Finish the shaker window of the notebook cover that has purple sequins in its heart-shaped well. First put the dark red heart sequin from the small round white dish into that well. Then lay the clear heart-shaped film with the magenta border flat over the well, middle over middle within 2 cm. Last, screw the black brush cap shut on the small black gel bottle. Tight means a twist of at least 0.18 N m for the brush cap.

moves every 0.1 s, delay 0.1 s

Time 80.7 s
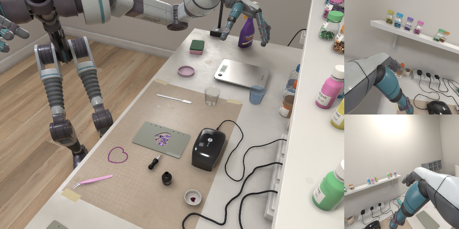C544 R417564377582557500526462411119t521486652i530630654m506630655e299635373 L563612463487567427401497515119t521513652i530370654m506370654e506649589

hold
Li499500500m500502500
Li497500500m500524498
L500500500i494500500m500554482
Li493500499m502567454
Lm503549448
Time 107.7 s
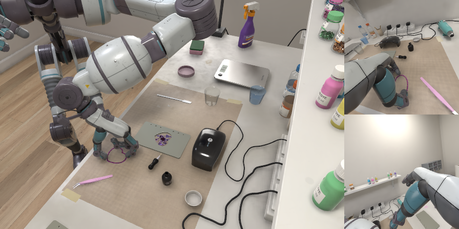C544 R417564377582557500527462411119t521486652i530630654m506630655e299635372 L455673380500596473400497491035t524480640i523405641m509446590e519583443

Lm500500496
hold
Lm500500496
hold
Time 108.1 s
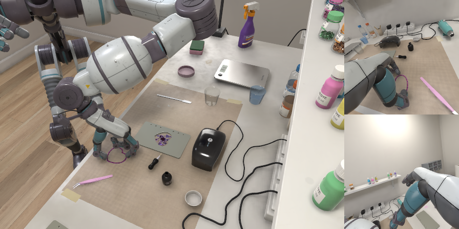C544 R417564377582557500527462411119t521486652i530630654m506630655e299635372 L455673380499596473400497491035t524481639i523405640m509446586e519583444

Lm500500496
L500503500
L500495500501501500500m500499497
L502486500
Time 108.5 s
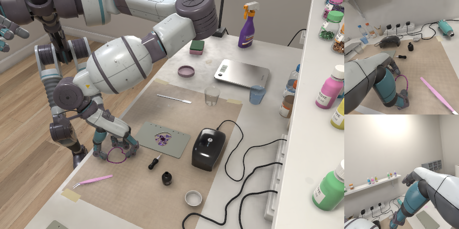C544 R417564377582557500527462411119t521486652i530630654m506630655e299635372 L455673380499596474400497491035t524480640i523405640m509446582e519583444

L503479501500502500500t500496499m500499498
L506473504500505500500i500501499m500499499e510484516
Re499500501 L509466505500509500500t501503497i500497498m500501513e514481524
L508474503500507500500t500502500i500497500m500501513
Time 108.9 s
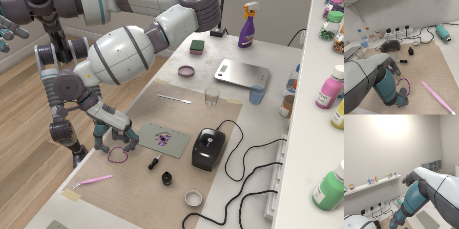C544 R417564377582557500527462411119t521486652i530630654m506630655e299635372 L456664381498597474400497497028t523475639i524409639m509445580e521578447

L504489502t500503499i499496500
Lt500501499i500499499
L500501499t500500498i500500498
Lt500500498
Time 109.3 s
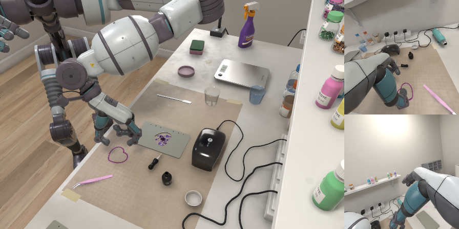C544 R417564377582557500527462411119t521486652i530630654m506630655e299635372 L458659381497597474400497501032t524478637i524406638m509446592e524574452

Lt500501500i500499501
L500498500t499505507i499497507
L500496500i499497507
L498494502i499497505
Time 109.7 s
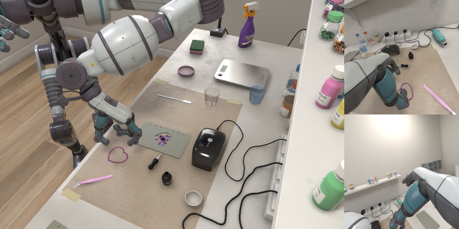C544 R417564377582557500527462411119t521486652i530630654m506630655e299635372 L458659381497597474400497501036t523481640i523404642m509446592e524574452

L496494505t497500502
L493495507
L492497508t501500500
L494498506t502500500
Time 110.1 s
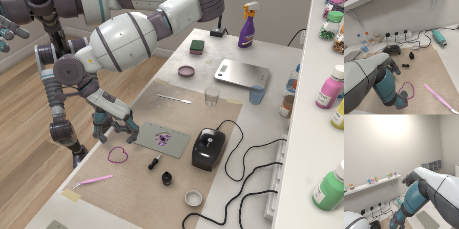C544 R417564377582557500527462411119t521486652i530630654m506630655e299635372 L456657384497597474400497501038t520482643i523402645m509446592e524573452

L497499503
hold
hold
L500508496500498500500
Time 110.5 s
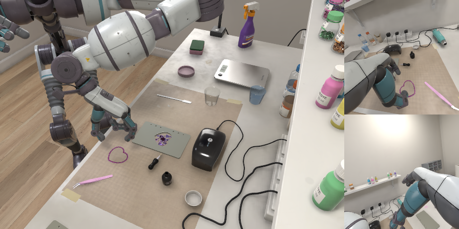C544 R417564377582557500527462411119t521486652i530630654m506630655e299635372 L455656385497597474400497501038t523482643i523402645m509446592e523572451

L501516491500497500500
L501524488500496500500e493516487
L501526488500495500500e494519487
L501524492
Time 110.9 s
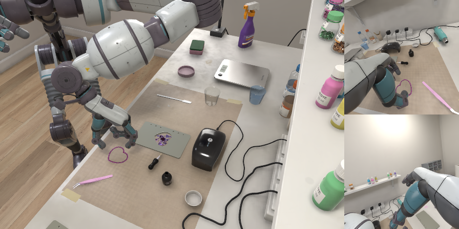C544 R417564377582557500527462411119t521486652i530630654m506630655e299635372 L455663381498597474400497497038t523482643i523402645m509446592e522575448

L500518496
L500509499
hold
hold
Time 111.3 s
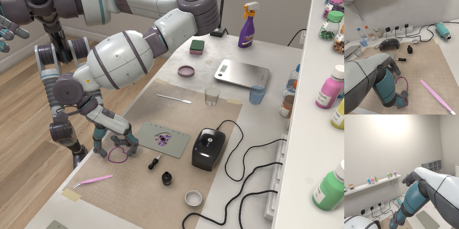C544 R417564377582557500527462411119t521486652i530630654m506630655e299635372 L455669380499597474400497494038t523482643i523402645m509446592e520580445

hold
hold
L500502500
L500503501500499500500
L500504501
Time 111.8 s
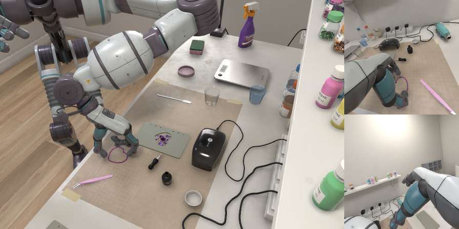C544 R417564377582557500527462411119t521486652i530630654m506630655e299635372 L455670380499597474400497494038t523482643i523402645m509446592e520580445

L500504500
L500505500
L500505500
L500505500
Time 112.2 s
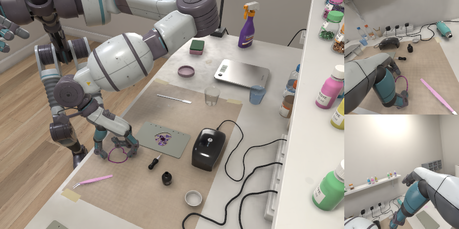C544 R417564377582557500527462411119t521486652i530630654m506630655e299635372 L455672380499597474400497494038t523482643i523402645m509446592e520581445

L500504500
L500500500
hold
hold
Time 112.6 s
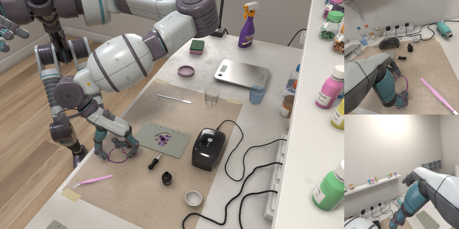C544 R417564377582557500527462411119t521486652i530630654m506630655e299635372 L455672380499597474400498494038t523482643i523402645m509446592e520582444

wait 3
L500503500
L500506500
L500509500
L500512500i499500501
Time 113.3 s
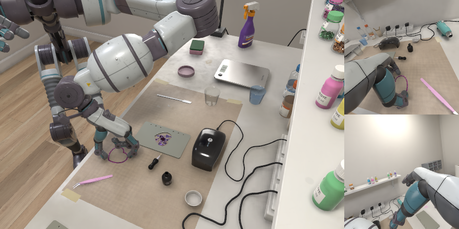C544 R417564377582557500527462411119t521486652i530630654m506630655e299635372 L455672380499597474400498494038t523482643i523402644m509446592e520582444

Lt499501500
hold
hold
Lt501497494i501504494
Lt500497498i500502500
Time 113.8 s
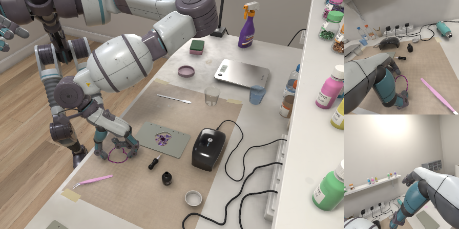C544 R417564377582557500527462411119t521486652i530630654m506630655e299635372 L455672380500596474400498494038t523482643i523402644m509446592e520582444

Lt499495499i500505499m500500498
Lt499495500i500505500m500501496
hold
L500509499m500500496
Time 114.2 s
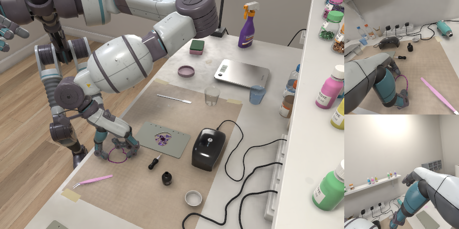C544 R417564377582557500527462411119t521486652i530630654m506630655e299635372 L455673380500597474400498494034t524480640i523405641m509446591e520582444

Lm500500496
hold
Lm500500496
hold
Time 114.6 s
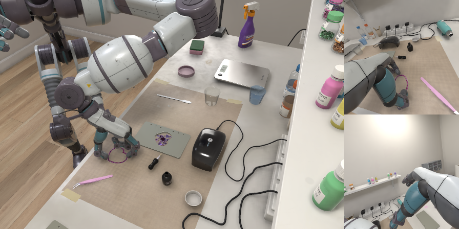C544 R417564377582557500527462411119t521486652i530630654m506630655e299635372 L455674380499597474400498494035t524480639i523404640m509446586e520582444

Lm500500496
L500503499
L500495499500501501500m500499497
L501487499500502501500
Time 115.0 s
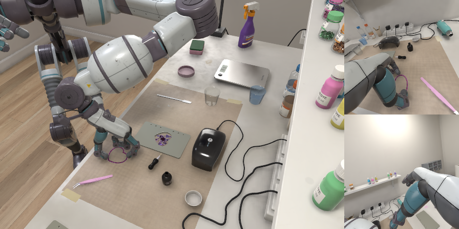C544 R417564377582557500527462411119t521486652i530630654m506630655e299635372 L455673380499597474400497494035t524480639i523404640m509446582e520582444

L503480501500503500500t500495499m500498498
L506473503500505500500i500501499m500499499e510486516
L509466505500507500500t500503498i500497498m500501513
L508475504500506500500t500503500i500497500
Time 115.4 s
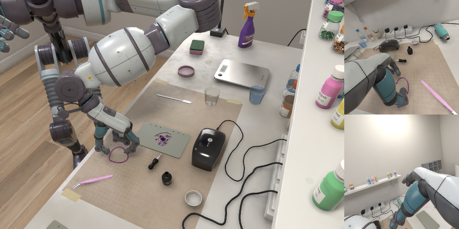C544 R417564377582557500527462411119t521486652i530630654m506630655e299635372 L456666380498597474400497498028t523475639i524409640m509444579e522578448

Lt500503499i499497500
L500500499t500500499i500500499
Lt500497499i500503499m500500498
L500499500m500500497
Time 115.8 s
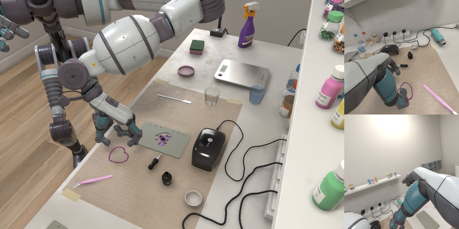C544 R417564377582557500527462411119t521486652i530630654m506630655e299635372 L458660381496597474400497503031t523478637i524406639m509446592e524574453

L500497502t500499502i500500502m500500498
L499494502t500504504i499496505m500500501
L497494503t499506505i498493506m500500503
L495495505t498505503
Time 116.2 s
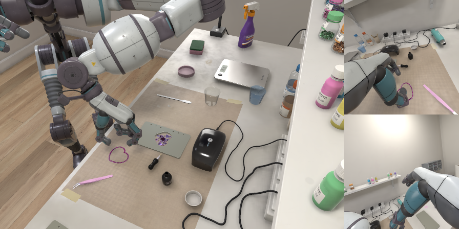C544 R417564377582557500527462411119t521486652i530630654m506630655e299635372 L458659382496597474400497503030t523476639i524407641m509446590e524573453

L493497508
L492497508t499501501
L495498505t500501501
Lt501501501
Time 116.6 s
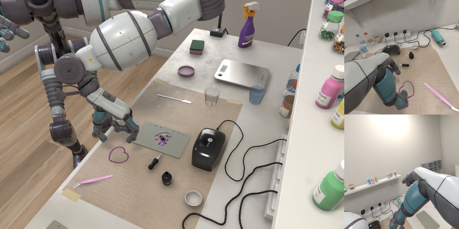C544 R417564377582557500527462411119t521486652i530630654m506630655e299635372 L456657384496597474400497503037t521481642i522401645m509446593e524572452

hold
hold
L501508497500498500500
L501516493500496500500
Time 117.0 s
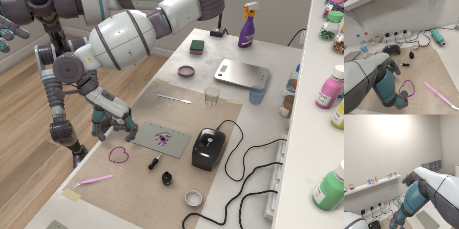C544 R417564377582557500527462411119t521486652i530630654m506630655e299635372 L455657385496597474400497503038t522482643i522401645m509446593e524571452

L501524489500495500500
L501525488500495500500e494519487
L501523492e497517491
L501518497
